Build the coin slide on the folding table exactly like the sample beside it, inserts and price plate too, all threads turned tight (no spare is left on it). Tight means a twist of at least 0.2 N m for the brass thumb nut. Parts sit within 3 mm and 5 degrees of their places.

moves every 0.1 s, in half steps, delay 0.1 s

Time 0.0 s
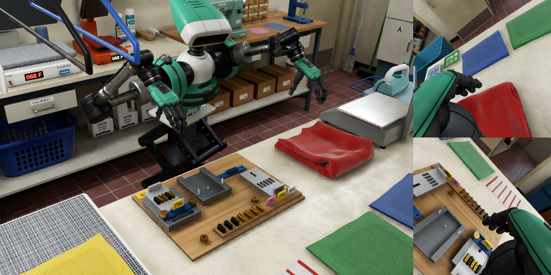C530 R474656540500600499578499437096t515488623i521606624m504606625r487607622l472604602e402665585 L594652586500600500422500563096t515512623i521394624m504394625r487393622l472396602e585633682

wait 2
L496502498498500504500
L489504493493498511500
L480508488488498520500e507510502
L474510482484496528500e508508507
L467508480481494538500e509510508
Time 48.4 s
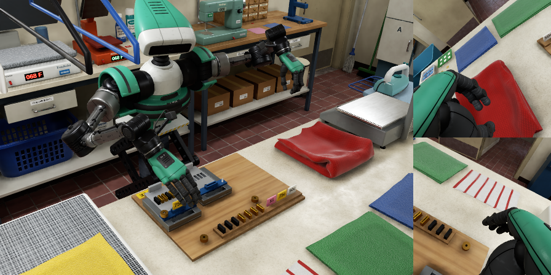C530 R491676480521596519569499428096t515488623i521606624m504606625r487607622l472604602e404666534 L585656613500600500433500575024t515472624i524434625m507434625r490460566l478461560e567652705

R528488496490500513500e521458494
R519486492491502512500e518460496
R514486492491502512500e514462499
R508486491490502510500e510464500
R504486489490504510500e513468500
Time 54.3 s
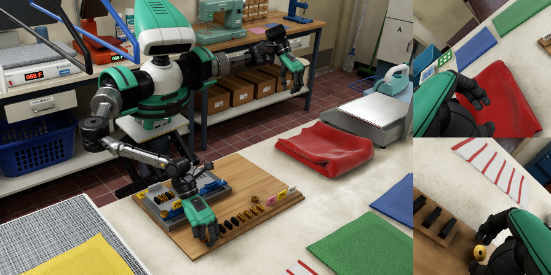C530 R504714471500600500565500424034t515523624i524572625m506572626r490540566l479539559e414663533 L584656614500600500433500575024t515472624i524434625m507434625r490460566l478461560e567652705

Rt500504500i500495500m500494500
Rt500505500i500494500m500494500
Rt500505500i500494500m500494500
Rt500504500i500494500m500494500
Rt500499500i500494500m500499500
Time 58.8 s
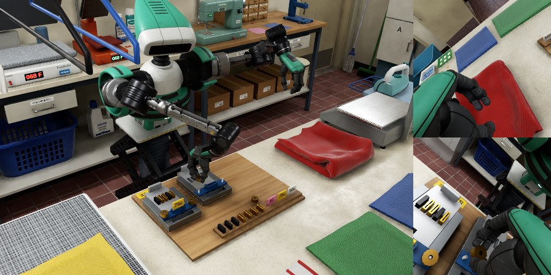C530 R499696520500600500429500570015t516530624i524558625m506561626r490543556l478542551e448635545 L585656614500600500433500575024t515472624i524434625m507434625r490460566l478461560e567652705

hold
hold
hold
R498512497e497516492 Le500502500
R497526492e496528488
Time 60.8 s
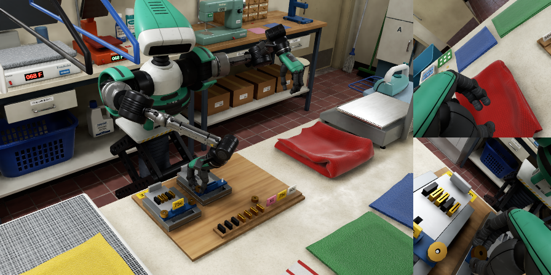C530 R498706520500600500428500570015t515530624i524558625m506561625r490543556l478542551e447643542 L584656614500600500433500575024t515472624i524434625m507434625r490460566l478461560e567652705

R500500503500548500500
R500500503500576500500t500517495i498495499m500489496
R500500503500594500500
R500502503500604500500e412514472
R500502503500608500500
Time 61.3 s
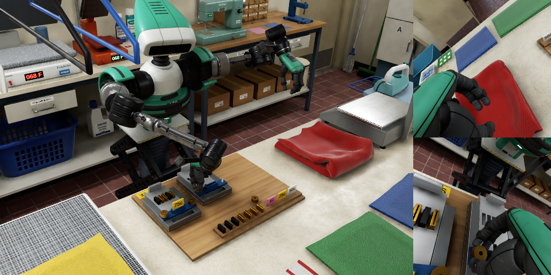C530 R498706520500600499477501597015t515530625i523558625m506561625r490543556l478542551e440644538 L584656614500600500433500575024t515472624i524434625m507434625r490460566l478461560e567652705

R500502503502608499500e389518478
R500502503502606499500
R501502502500606500500
R501502502500606500500e395490508
R501502502500602500500
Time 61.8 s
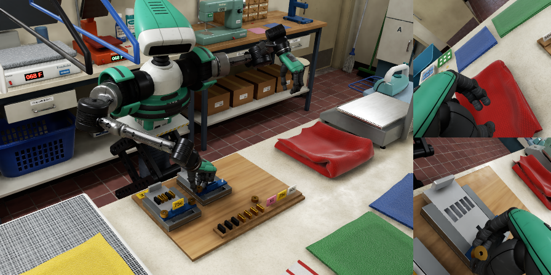C530 R499706521499600500571501570015t515529625i523558625m506561625r490543556l478542551e408646535 L584656614500600500433500575024t515472624i524434625m507434625r490460566l478461560e567652705

R501502502500594500500e424482519
R501502502500574500500
R500502503499554498500
R498502501500530500500
R498502501
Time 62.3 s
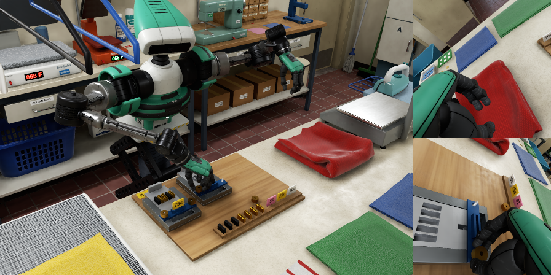C530 R499705521500600500598499519015t514530624i523558625m506562626r490543556l478542551e396643538 L584656613500600500433500575024t515472624i524434625m507434625r490460566l478461560e567652705

hold
hold
R502502499498522501500e493508501
R503504498498546501500e484512502
R503502498498566501500
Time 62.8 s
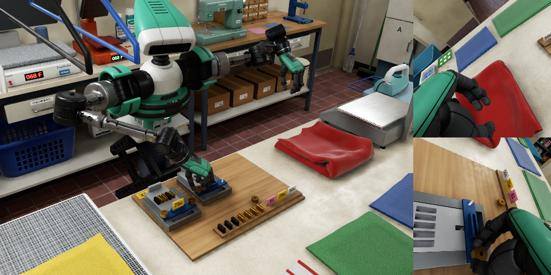C530 R499705521500600500600500504015t514529625i523558625m506561625r490543556l478542551e394644538 L584656614500600500433500575024t515472624i524434625m507434625r490460566l478461560e567652705

R502502496500576500500e489490506
R502504496498584501500e497504500
R499504496498590501500e507520492
R499504496498596501500t503517495m500489494
R498502494498602501500
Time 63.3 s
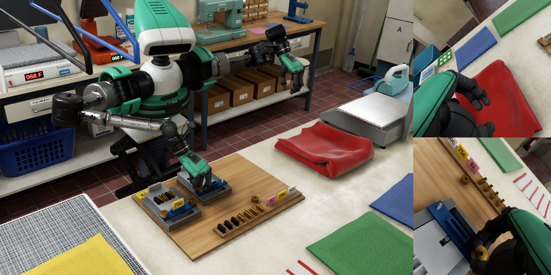C530 R500705520500600501577500436015t515529625i523558625m506561625r490543556l478542551e395645538 L584656614500600500433500575024t515472624i524434625m507434625r490460566l478461560e567652705

R498502494498606501500
R499502496498608501500
R498502497500608503500e598480492
R498502497500608503500
R498500497500608503500e602480507
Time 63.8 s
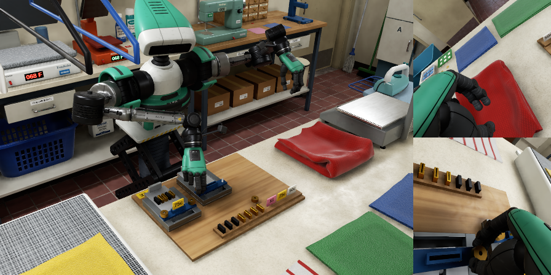C530 R500706520501600501495501400015t516529625i523558625m507561624r490543556l478542551e416641535 L584656614500600500433500575024t515472624i524434625m507434625r490460566l478461560e567652705

R496500498500608503500
R496500498500608503500t500517495m499490496e591498513
R496502501500608503500e586490519
R497500500500606503500e578482525
R496500501500602503500e568486526
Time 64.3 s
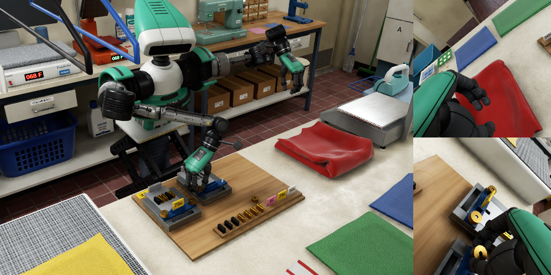C530 R499706519500600500416500446015t516529625i523558625m507561625r490543556l478542551e438638540 L585656613500600500433500575024t515472624i524434625m507434625r490460566l478461560e567652705

R496500501500592500500e552500518
R497500502500572500500
R498500501500550500500t500512497i500497499m499493497e523500510
R498498501500526500500t500504499i500499499m500498499
Rt500499500i500501500m500501500
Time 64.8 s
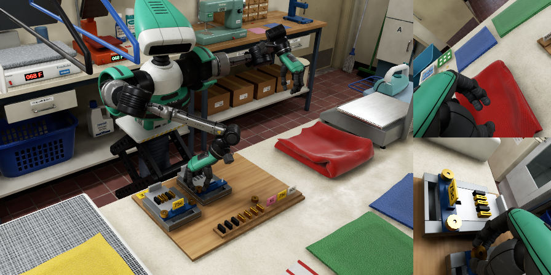C530 R499706520500600500400500500016t515529625i524559625m506562625r490543556l478542551e446637543 L585656613500600500433500575024t515472624i524434625m507434625r490460566l478461560e567651705

R498498501t501498500i499501500
R498494501t500499500i500502500m500502500
R497490500500500500500t500498500i500503500m500502500
R497488500500496500500t500496500i500507500m500505500r500499502l500499501
R500486500500484500500t499497499i500507500r500500504l500498504
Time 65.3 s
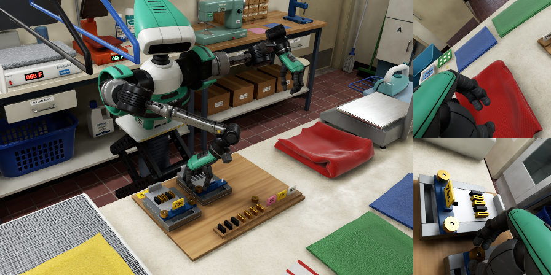C530 R498704520500600500400500500024t516525625i523563625m506565625r490542556l478542551e446637543 L585656613500600500433500575024t515472624i524434625m507434625r490460566l478461560e567651706

R500488500500464500500t499500499r500499503l501497504
R502492499500440500500t500502500r500498507l501499505e480470503
R502498499500418500500t500502500
R502500499500402500500r500499505l500500503
R502496499502392499500
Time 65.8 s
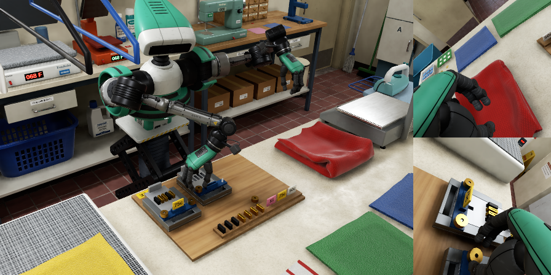C530 R499703519500600500411500454027t515525624i523568625m506568625r490540564l479539557e442632543 L585656614500600500433500575024t515472624i524434625m507434625r490460566l478461560e567652705

R503498500502388499500l500500502e423472492
R503500500502388499500e412494485
R504502502500388500500
R501502502499388498500
R502500503500388497500e385542486
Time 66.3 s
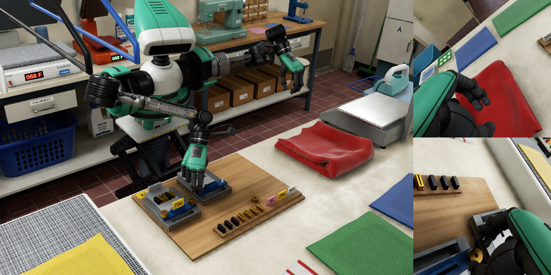C530 R500703519500600500490500401027t515525624i523568625m506568625r490540566l478539559e422629540 L584656614500600500433500575024t515472624i524434625m507434625r490460566l478461560e567652705

R500500503502388499500
R500500503502388499500
R501500502502388499500 L500498500
R501500502500396497500e442532507
R498500501500404497500
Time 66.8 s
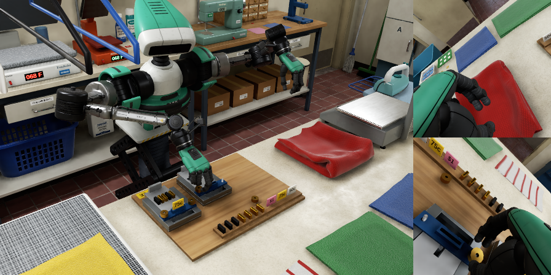C530 R500703520499600500578501437027t515525624i523568625m506568625r490540566l478539559e397640538 L584656614500600500433500575024t515472624i524434625m507434625r490460566l478461560e567652705

R498500501502410499500
R497502500503412500500e500542490
R499500498502412499500e515554486 Le499498498
R496500498502402499500
R497498500502392499500
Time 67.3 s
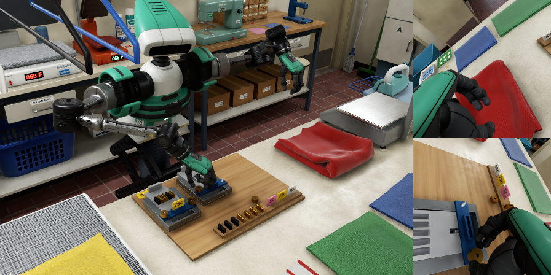C530 R500703520499600499598501520027t515525624i523568625m506568625r490540566l478539559e396650536 L585656613500600500433500575024t515472624i524434625m507434625r490460566l478461560e567652705

R497500502502386499500
R498500501502386499500
R497498500500386500500
R497500500500386500500e616500496
R497500500500386500500
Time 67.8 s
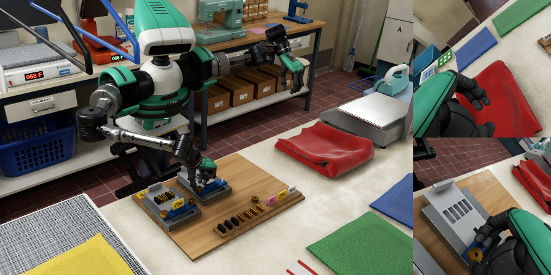C530 R499703521501600500537500593027t515525624i523568625m506568625r490540566l478539559e419654533 L585656613500600500433500575024t515472624i524434625m507434625r490460566l478461560e567652705

R497498500498386501500e611488515
R497500500498392501500
R498498497497400502500e586478522
R498500497498410504500e568458528
R498496497497418502500e558440529
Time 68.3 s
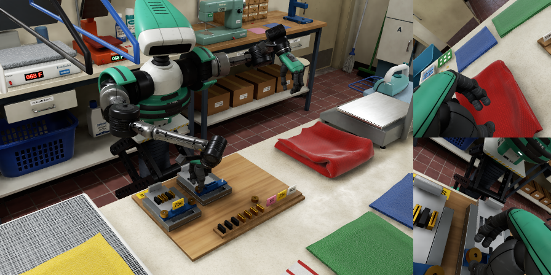C530 R499703521501600501449500586027t515525624i523568625m506568625r490540566l478539559e441650538 L585656613500600500433500575024t515472624i524434625m507434625r490460566l478461560e567652705

R498496497498442501500
R498498497498472501500
R498500497498492501500
R499500498
hold
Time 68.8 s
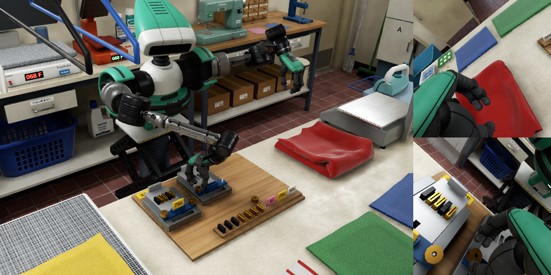C530 R498703520500600500428500570027t515525624i523568625m506568625r490540566l478539559e445645541 L584656613500600500433500575024t515472624i524434625m507434625r490460566l478461560e567652705

R500504500
R499510498e504498502
R499512496t500505500i500495500m500495500
R499510496
R500508500i500495500m500495500
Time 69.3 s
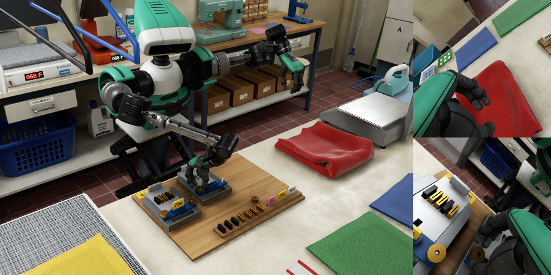C530 R498704520500600500428500570022t515528624i523565625m506565625r490540566l478539559e446645541 L584656614500600500433500575024t515472624i524434625m507434625r490460566l478461560e567652705

R500504500t500499500i500495500m500495500
R500502500500504500500i500495500m500501500
R500502500500508500500i500495500m500501500
R500502500500522500500i500494500
R501500502500542500500t500502499i500499499m500498499
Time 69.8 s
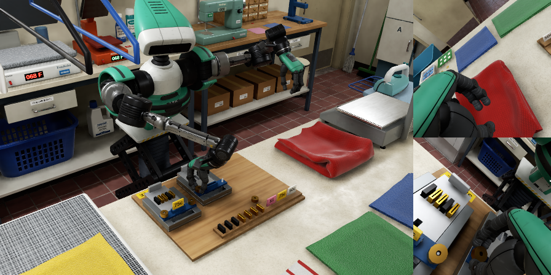C530 R498706520500600500433500575018t515527624i524558626m506564626r490540566l478539559e446646541 L584656614500600500433500575024t515472624i524434625m507434625r490460566l478461560e567652705

R501500502500568500500t500507498i499497498m500496498r500500499l501500499
R501500502499592498500t500509498i499496498m500495498r500500497l501500497e443498479
R501500502499606498500t501510498i499495498m499494498
R501500502500612500500t501510498i499494498m499493498r500500497l500500497
R504500502502614499500t501511497i498493497m499492497r500500497e390508479
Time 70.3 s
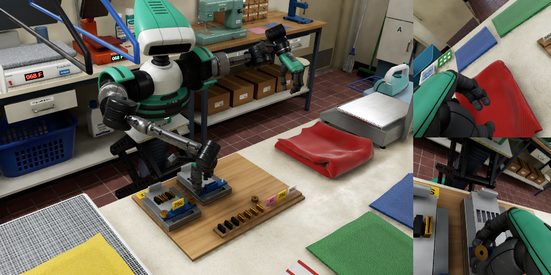C530 R498706520499600499506501600015t516530624i524558625m506564625r491540563l479539556e430646536 L584656614500600500433500575024t515472624i524434625m507434625r490460566l478461560e567652705

R504500499500614500500t501512497i498492498m500492497l500500498
R504500499499614498500t500513496i498492497m500492497r500500497l501501498
R504500499499612498500l501501498
R505502496499610498500r499501497l500501498
R505502496499606498500e423478522
